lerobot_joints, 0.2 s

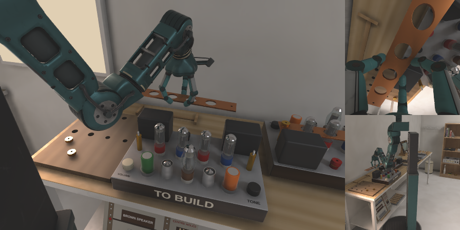R joints 59 20 108 19 -91 157, 339 -361 185, 1 0 -100, -87 50 -1, 57, tips 0 -50 153, 25 14 151, -27 16 150. Torso joints 756. Base. Camera -251 -203 497, 83 -19 -52, -21 -98 2
{"j1.pos": 59.0, "j2.pos": 20.4, "j3.pos": 107.6, "j4.pos": 18.6, "j5.pos": -91.3, "j6.pos": 157.3, "grip.pos": 38, "thumb_x.pos": 0.0, "thumb_y.pos": -49.8, "thumb_z.pos": 152.6, "index_x.pos": 25.1, "index_y.pos": 14.5, "index_z.pos": 151.1, "middle_x.pos": -27.2, "middle_y.pos": 15.7, "middle_z.pos": 150.5, "t1.pos": 755.6, "forward.pos": 0.0, "left.pos": 0.0, "turn_left.pos": 0.0}

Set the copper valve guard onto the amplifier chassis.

{"j1.pos": 66.3, "j2.pos": 18.7, "j3.pos": 114.9, "j4.pos": 23.7, "j5.pos": -98.9, "j6.pos": 153.5, "grip.pos": 28, "thumb_x.pos": 0.0, "thumb_y.pos": -26.8, "thumb_z.pos": 147.7, "index_x.pos": 20.1, "index_y.pos": 0.5, "index_z.pos": 147.1, "middle_x.pos": -23.6, "middle_y.pos": 3.1, "middle_z.pos": 147.5, "t1.pos": 755.8, "forward.pos": 0.0, "left.pos": 0.0, "turn_left.pos": 0.0}
